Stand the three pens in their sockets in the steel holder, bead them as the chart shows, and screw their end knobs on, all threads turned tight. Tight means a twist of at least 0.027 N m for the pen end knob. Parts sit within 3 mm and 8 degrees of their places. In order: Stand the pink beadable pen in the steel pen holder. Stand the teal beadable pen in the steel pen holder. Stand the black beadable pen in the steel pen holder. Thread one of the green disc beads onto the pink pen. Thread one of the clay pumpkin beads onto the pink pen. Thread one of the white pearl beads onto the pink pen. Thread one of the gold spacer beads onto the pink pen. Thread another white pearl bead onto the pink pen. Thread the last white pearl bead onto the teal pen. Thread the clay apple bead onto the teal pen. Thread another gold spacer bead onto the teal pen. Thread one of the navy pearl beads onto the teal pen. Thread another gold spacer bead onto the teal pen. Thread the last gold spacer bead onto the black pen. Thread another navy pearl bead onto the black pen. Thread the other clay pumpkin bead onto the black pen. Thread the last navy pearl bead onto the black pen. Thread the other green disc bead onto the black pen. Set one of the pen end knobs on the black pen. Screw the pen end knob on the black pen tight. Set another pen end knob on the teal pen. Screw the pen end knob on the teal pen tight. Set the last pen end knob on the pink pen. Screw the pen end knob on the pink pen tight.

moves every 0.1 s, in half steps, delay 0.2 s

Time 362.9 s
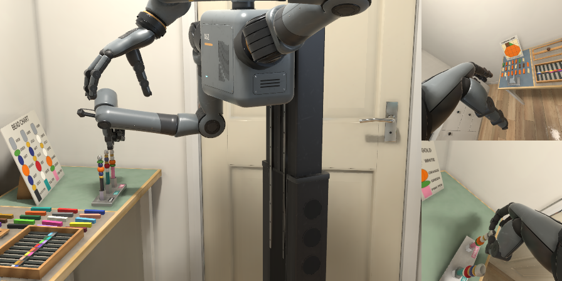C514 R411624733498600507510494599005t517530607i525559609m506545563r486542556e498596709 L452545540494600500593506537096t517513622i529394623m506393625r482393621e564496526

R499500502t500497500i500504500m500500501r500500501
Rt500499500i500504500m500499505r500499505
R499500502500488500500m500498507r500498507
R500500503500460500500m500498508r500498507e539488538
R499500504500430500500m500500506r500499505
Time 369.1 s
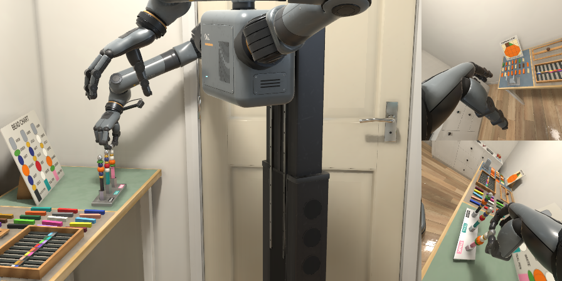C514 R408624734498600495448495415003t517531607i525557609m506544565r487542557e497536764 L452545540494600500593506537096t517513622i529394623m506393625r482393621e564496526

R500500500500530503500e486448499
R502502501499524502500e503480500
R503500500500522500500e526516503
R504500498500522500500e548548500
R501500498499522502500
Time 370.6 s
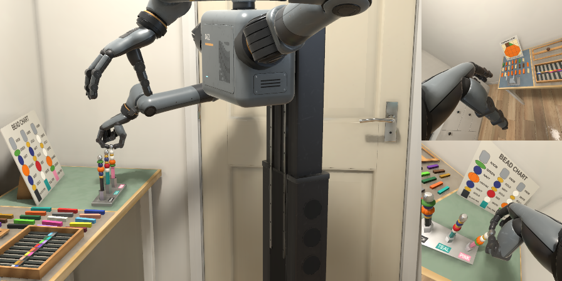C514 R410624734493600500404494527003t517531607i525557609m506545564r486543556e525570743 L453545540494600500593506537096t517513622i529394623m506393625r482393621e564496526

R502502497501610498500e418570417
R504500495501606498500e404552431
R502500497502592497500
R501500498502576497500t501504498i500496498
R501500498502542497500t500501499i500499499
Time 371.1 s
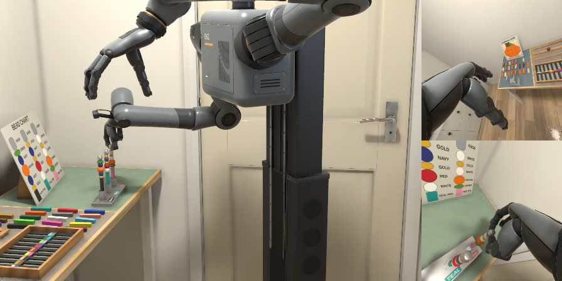C514 R411624734496600505474494596003t517531608i525557609m506545564r486543556e509593717 L452545540494600500593506537096t517513622i529394623m506393625r482393621e564496526

R502500501501514498500t500499500i500501500
Rt500499500
Rt500498500i500502500
Rt500497500i500503500
Rt501495500i501506500m500500502r500499502
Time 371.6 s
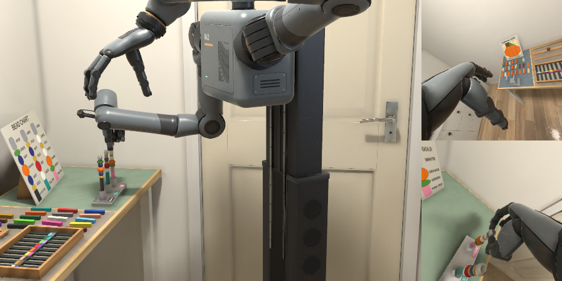C514 R411624733498600507510493599005t516530608i525559609m506545564r486543556e498596709 L452545540494600500593506537096t517513622i529394623m506393625r482393621e564496526

Rt501498500m500499505r500499505
Rm500498507r500499505
R500500500t500502500m500499507r500499505
R500500500500494500500m500500506r500499505
R498500503500458500500r500499505e542486541
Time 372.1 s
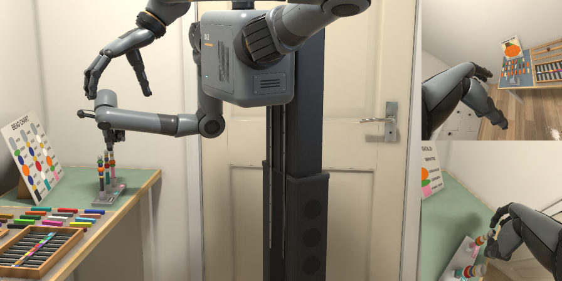C514 R411624733499600507510493599012t517526607i526564609m506544567r487541560e498596709 L452545540494600500593506537096t517513622i529394623m506393625r482393621e564496526

R498500506500418500500
R501500506500396500500m500500501
R500498503499384502500e599430597
R497498500499382502500m500500501
R494498501499382502500e559394609
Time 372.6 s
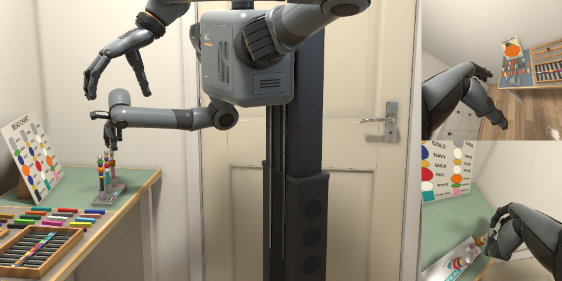C514 R411625734496600506458493591010t517528607i526565609m506544574r487540566e512591721 L452545540494600500593505537096t517513622i529394623m506393625r482393621e564496526

R493498499497386500500
R494498498497392500500e490356615
R496498499498414503500
R498496499498438503500
R498496499497450500500e452408544
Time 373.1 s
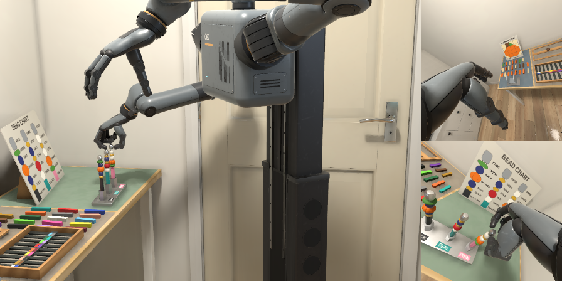C514 R410625734495600500400495506010t517528607i526565609m506544575r487540567e523560751 L452545540494600500593506537096t517513622i529394623m506393625r482393621e564496526

R497498498497452500500e443414534
R498500499500452500500e433416526
R499500502500456500500e442436515
R498500499498458499500e469490504
R498498499498458499500e494540495
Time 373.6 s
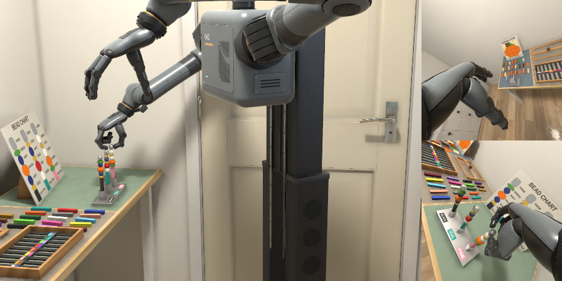C514 R409624734495600497411494455010t517528607i526565609m506544575r487540567e508534764 L452545540494600500593506537096t517513622i529394623m506393625r482393621e564496526

R500496497500456500500e503562490
R501498496500456500500
R501500496498440499500
R499502494500410497500
R497502495501390498500
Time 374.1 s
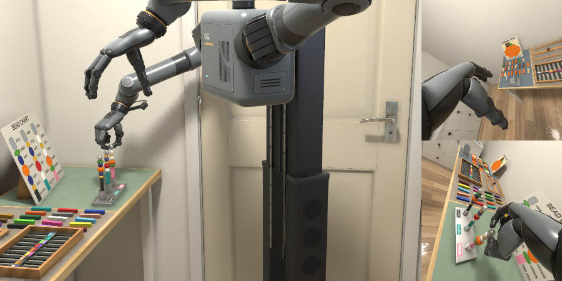C514 R409624734496600495436494423010t517528607i526565609m506544575r487540567e504541763 L452545540494600500593506537096t517513622i529394623m506393625r482393621e564496526

R498500496500386500500
R501498496501384498500e393510474
R505498497501382498500e396498471
R506498499501386498500
R504500501503394500500
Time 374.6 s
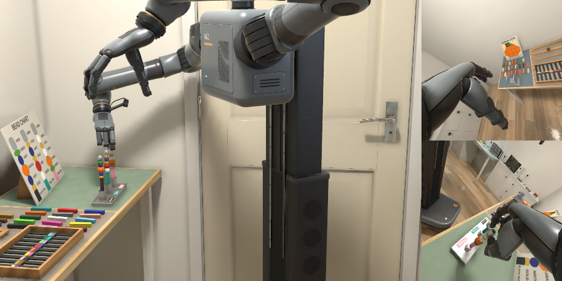C514 R409625732502600495529494405010t517528607i526565609m506544575r487540567e480549758 L452545540494600500593506537096t517513622i529394623m506393625r482393621e564496526

R503500500503422500500e455494482
R502500501504462498500
hold
hold
hold
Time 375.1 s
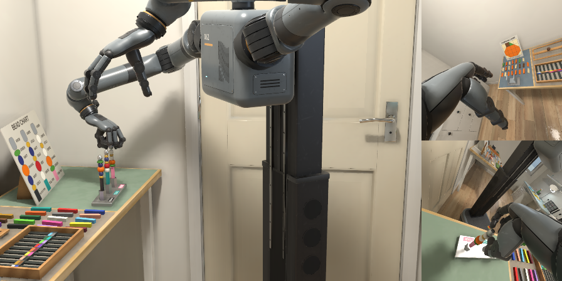C514 R410624732506600499589494455010t517528607i526565609m506544575r487540567e464548752 L452545540494600500593506537096t517513622i529394623m506393625r482393621e564496526

hold
Rt500502500i500497500
Rt500504500i499495500
Rt500504500
Rt500503500i499495500
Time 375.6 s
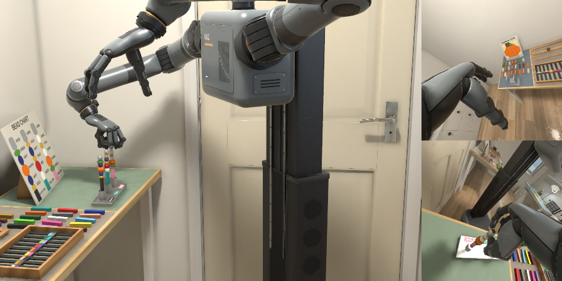C514 R410624732506600499589494455009t517528608i525564609m506544575r487540567e464548752 L452545540494600500593506537096t517513622i529394623m506393625r482393621e564496526

Ri499495500
Rt501499499i500499499
Rt501501498i500498497m500500497r500500498
Rt501504498i500497497r500500497
R500500500500506500500m500500497
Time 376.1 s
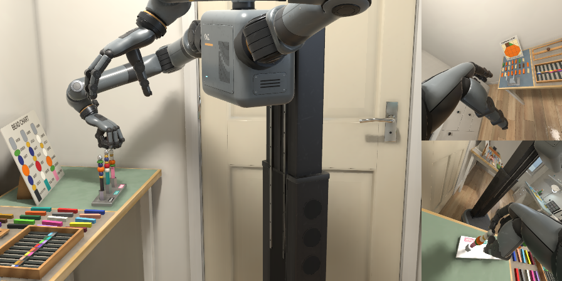C514 R410624732506600499589494455005t517530608i525559609m506544575r487540567e464548752 L452545540494600500593506537096t517513622i529394623m506393625r482393621e564496526

R500500500500530500500t500505499i499496499m500500497r500500497
R499500502499560502500i500495499m500500497r500500497
R498500503499586502500m500500497
R498500503500602500500m500500497r500500497
R498500503500610500500t502505498i500495498m500500497e575470534
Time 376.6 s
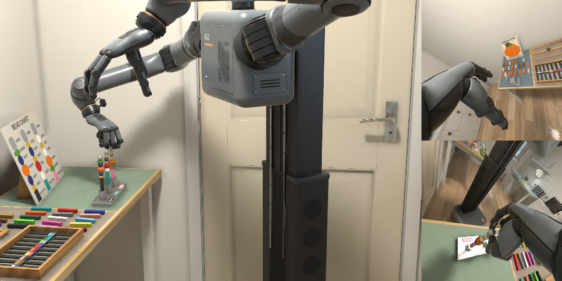C514 R409625732505600498570495429003t516532607i525558608m506544570r487540562e467547754 L452545540494600500593506537096t517513622i529394623m506393625r482393621e564496526

R499500504499610502500m500500497r500501497
R499500504499610502500
R499500504499610502500m500500497r500501498e589458523
R499500507499602502500
R499500507502596501500
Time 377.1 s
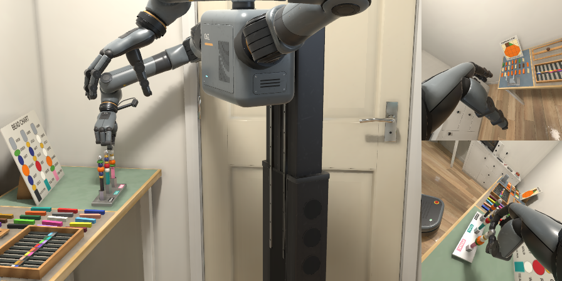C514 R409625733500600495474495404002t516532607i525558608m506544566r487541558e488540762 L452545540494600500593506537096t517513622i529394623m506393625r482393621e564496526

R500500503502574501500m500501499r500501499e506412505 Le500498500
R501500498498544503500
R498502499500528503500e488462498
R500502500502524501500e507488501
R503500500499522502500
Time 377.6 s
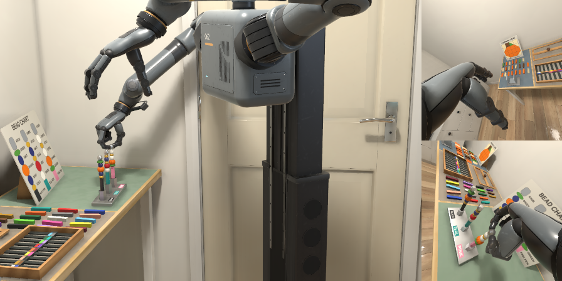C514 R409624734496600496419494441003t516532607i525558609m506545563r486542557e496522765 L452545540494600500593506537096t517513622i529394623m506393625r482393621e564496526

R503498500499522502500e554552502 Le499500502
R503498500499522502500
R500500500499524502500
R499500502500524500500
R500498500502528501500
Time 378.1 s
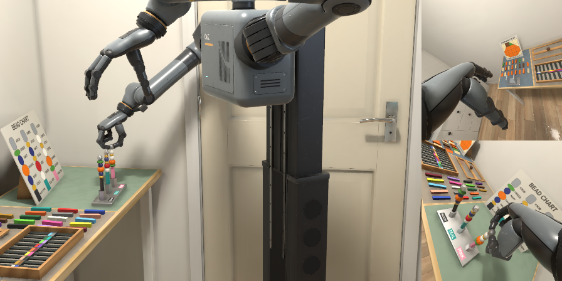C514 R409624734495600496409493460003t516532607i525558609m506545563r486542557e506529764 L452545540494600500593506537096t517513622i529394623m506393625r482393621e564496527

R500498500502544501500
R498498499499560502500
R501498498499570502500e544622420
R503498500500586500500
R503498500501602498500
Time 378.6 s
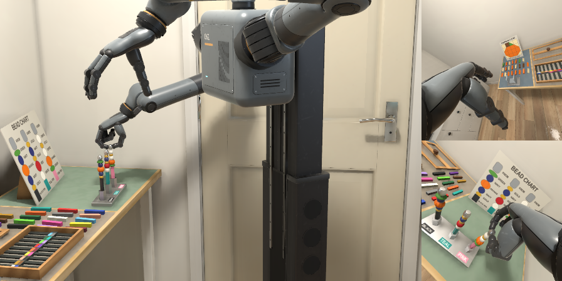C514 R409624734493600498400493501003t516532607i525558609m506545563r486542557e522557754 L452545540494600500593506537096t517513622i529394623m506393625r482393621e564496527

R503500500501610498500e466610389
R504500498503610500500
R502502497503608500500
R502502497501608498500e403558413
R502502497500594497500e406536441
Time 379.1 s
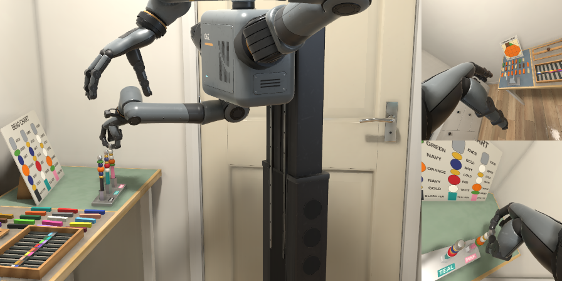C514 R410624734494600504446493584003t516532607i525558609m506545563r486542557e519587725 L452545540494600500593506537096t517513622i529394623m506393625r482393621e564496527

R501500498500576497500t502504499i500496498
R502500501501542498500t501501500i500499500
R502500501501514498500t500499500i500501500
Rt500499500
Rt500498499i500502499
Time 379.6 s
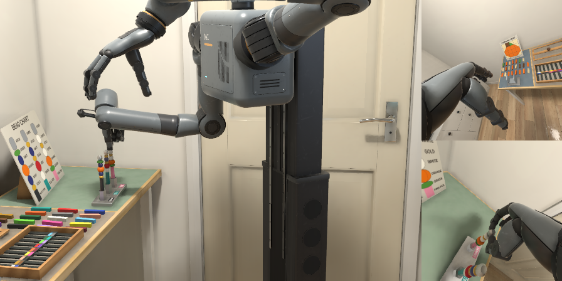C514 R411624733497600507509494599004t517531607i525558609m506545563r486542557e499596708 L452545540494600500593506537096t517513622i529394623m506393625r482393621e564496527

Rt500498500i500502500
Rt500495500i500505500
Rt500497500i500505500m500500502r500499502
R500500500t500499500m500500506r500499505
Rt501501500m500498507r500498506
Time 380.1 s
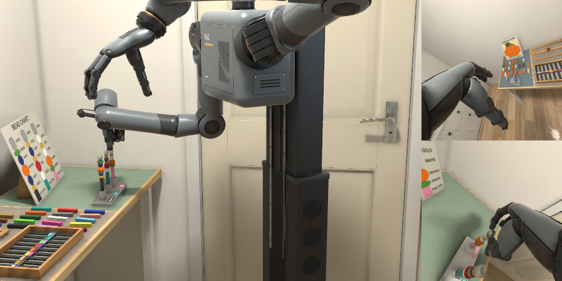C514 R411624733498600507510494599010t516527607i525562609m506545563r486542557e498597708 L452545540494600500593506537096t517513622i529394623m506393625r482393621e564496527

R500500500500494500500m500499508r500499506e504496511
R499500502500468500500r500499505e531490532
R498500503500438500500m500501504r500500504
R499498504500414500500
R499498504500398500500e591446588
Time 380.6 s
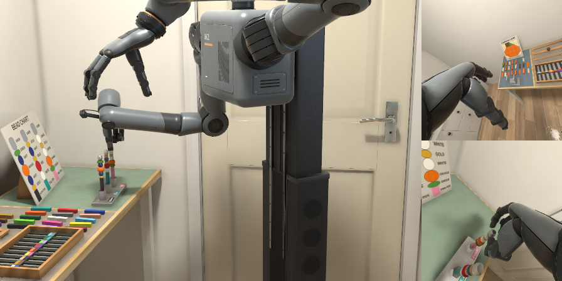C514 R410624734497600506493493600010t517527607i526565609m506543573r487540565e501596711 L452545540494600500593506537096t517513622i529394623m506393625r482393621e564496527

R498498503500392500500m500500501
R494498501499388502500e572410598
R494498498499388502500
R495498496499392502500e517376611
R495498496498402503500
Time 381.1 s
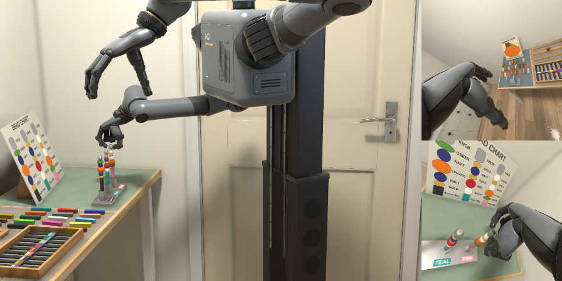C514 R410624734494600503413494549011t517527607i526565609m506544575r487540566e522580734 L452545540494600500593506537096t517513622i529394623m506393625r482393621e564496527

R497498498498414503500
R498498499499426502500e435358576
R498500499498442499500e430384549
R498500499498454499500e431402529
R498498499498460499500e432414518
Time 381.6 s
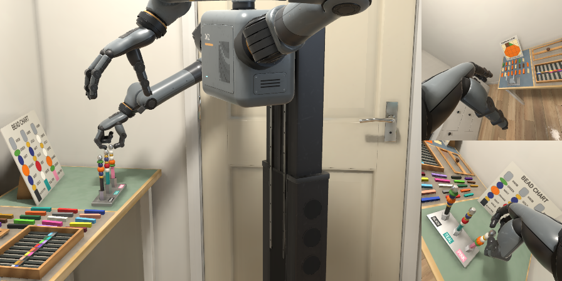C514 R409624734494600498405493469011t517527607i526565609m506544575r487540566e516544760 L452545540494600500593506537096t517513622i529394623m506393625r482393621e564496527

R500498500500462500500e454460507
R500500497500460500500
R501498496498446499500
R501498496498428499500
R502498494498414499500
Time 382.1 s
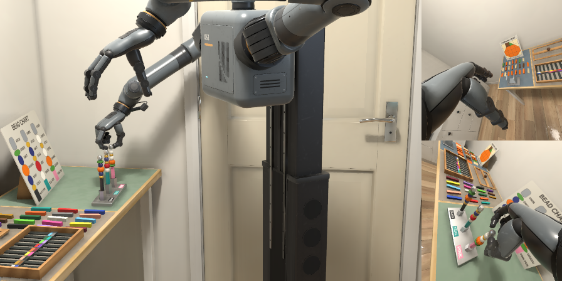C514 R408624734496600496425494434011t517527607i526565609m506544575r487540566e502530765 L452545540494600500593506537096t517513622i529394623m506393625r482393621e564496527

R502500494498402499500
R501502493500392497500e402530481
R499500494501390498500
R501498498501390498500
R506500499501390498500
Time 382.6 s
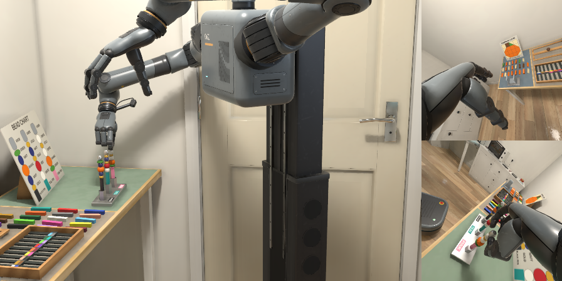C514 R409624732501600494504494400011t517527607i526565609m506544575r487540566e488544761 L452545540494600500593506537096t517513622i529394623m506393625r482393621e564496527

R506498499501394498500
R506498499502408497500
R503500500504428498500e458494482
R502502501503460500500
hold
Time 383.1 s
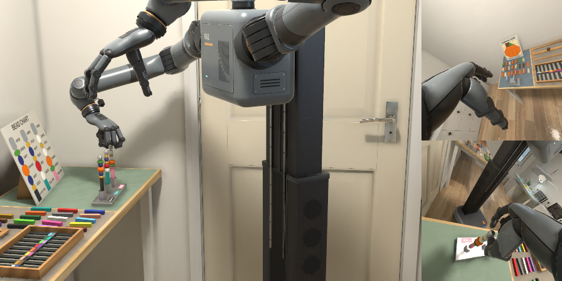C514 R410624731506600497583493445011t517527607i526565609m506544575r487540566e467549753 L452545540494600500593506537096t517513622i529394623m506393625r482393621e564496527

R503500500501498498500
hold
R500500500
R498502499502500501500
R497502498t500503500i500497500
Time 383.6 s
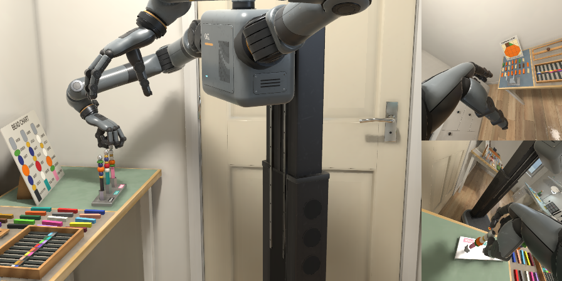C514 R410624732506600499589494455011t517527607i526565609m506544575r487540566e464548752 L452545540494600500593506537096t517513622i529394623m506393625r482393621e564496527

R498502499t500505500i500495500
hold
Ri500495500
Ri500495500
Rt500498500i500499499
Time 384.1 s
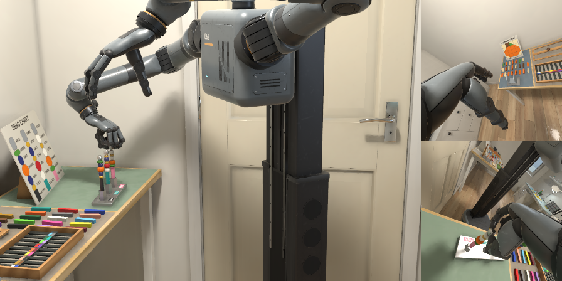C514 R410624731506600499589494455005t517531607i525561609m506544575r487540566e464548752 L452545540494600500593506537096t517513622i529394623m506393625r482393621e564496527

Rt501501499i500498498m500500497r500500498
Rt501503498i500497497r500500497
R500500500500508500500i500497498m500500497
R499500502500534500500t501505499i500495499m500500497r500500497
R499500504500562500500m500500497r500500497
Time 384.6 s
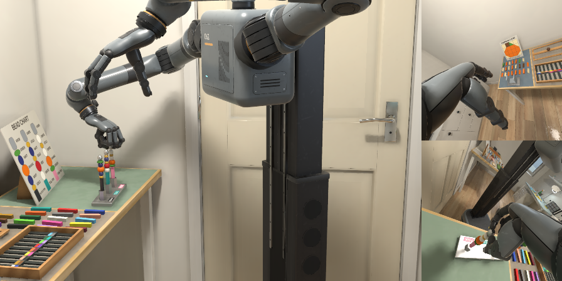C514 R410625731506600499589494455004t517531607i525559608m506544572r487540564e464548752 L452545540494600500593506537096t517513622i529394623m506393625r482393621e564496527

R499500504500588500500m500500497e547480527
R499500504499604502500t501505498m500500497r500500497
R498500506499610502500m500500497
R498502506499610502500m500500497r500501497
R498502506499610502500e593462528
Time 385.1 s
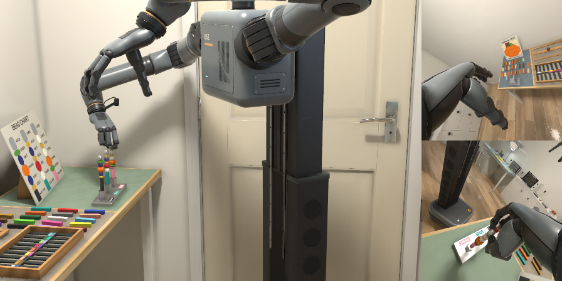C514 R409624732503600496535495406003t517531607i525558609m506544568r487540560e474545757 L452545540494600500593506537096t517513622i529394623m506393625r482393621e564496527

R501502506500608500500m500500497r500501498
R501502506500602500500
R501502506500596503500e543422511
R500500503500572503500m500501499r500501499
R503502500499542502500
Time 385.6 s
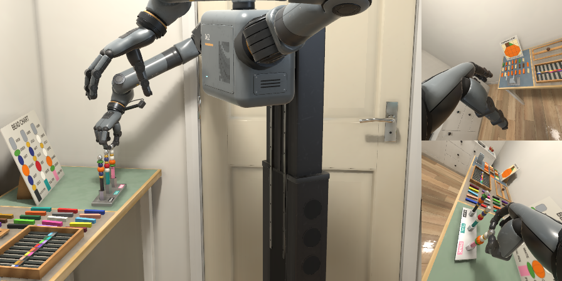C514 R409624734498600495439495421003t517531607i525558609m506544564r487542557e496534764 L452545540494600500593506537096t517513622i529394623m506393625r482393621e564496527

R500504500499526502500e491464498
R502502501502522501500e510496500
R503502500502522501500e533526503
R504500498499522502500
R503500500499522502500
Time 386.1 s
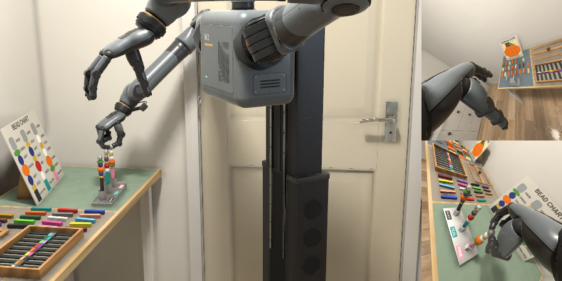C514 R408624734496600496415494448004t517532607i525558609m506545563r486543556e496520764 L452545540494600500593506537096t517513622i529394623m506393625r482393621e564496527

R500502503500524500500e562574490
R500500500502524501500
R500500500502526501500
R500500500500546500500
R501498498499566502500
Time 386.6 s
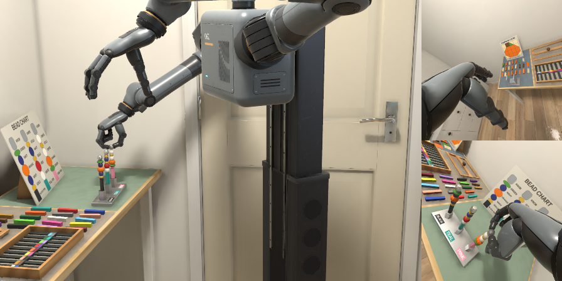C514 R409624734494600497406493466004t517531607i525558609m506545563r486543556e512537763 L452545540494600500593506537096t517513622i529394623m506393625r482393621e564495527

R501498498499578502500
R501500498500592500500t501506498i499494498e519630395
R501500498501604498500
R503500500501608498500
R503502500501610498500
